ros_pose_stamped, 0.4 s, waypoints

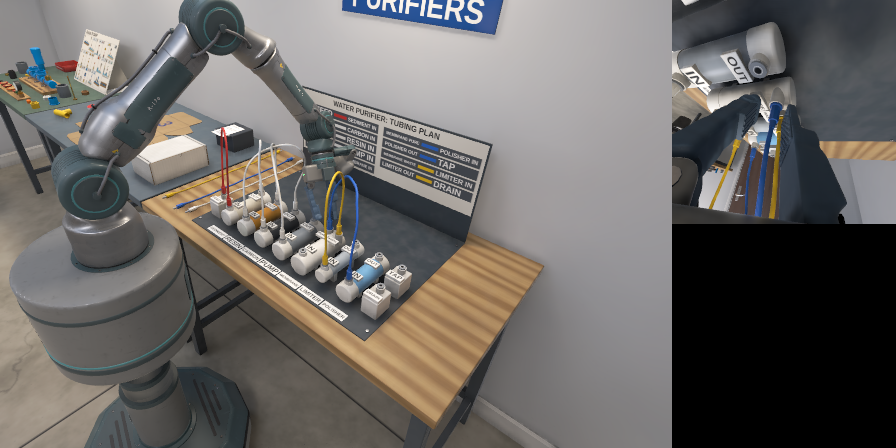R 572 -89 98, -9 -48 -87, 97 -23 3, 30. Base. Camera 56 -876 727, 46 68 -57, 84 -54 4
pose: {position: {x: 0.5724, y: -0.0889, z: 0.0975}, orientation: {x: 0.761, y: 0.597, z: -0.189, w: 0.168}}
gripper: {position: 0.0301}
base: {forward: 0.0000, left: 0.0000, turn_left: 0.000}

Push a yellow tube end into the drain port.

pose: {position: {x: 0.5963, y: 0.0639, z: 0.1399}, orientation: {x: 0.666, y: 0.716, z: -0.197, w: 0.074}}
